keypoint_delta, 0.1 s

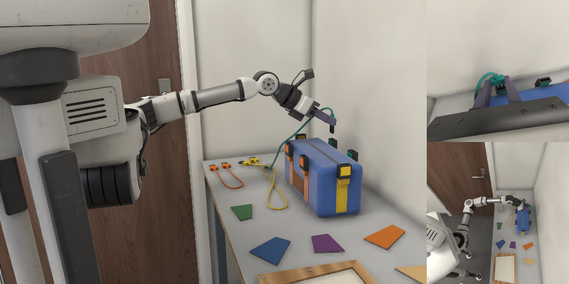R 323 256 1037, 83 55 9, 12 -1 -99, 29. Base. Camera 467, -2 28 96, 100 6 0

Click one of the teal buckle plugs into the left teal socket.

R501503499503499473497501530 B500500500
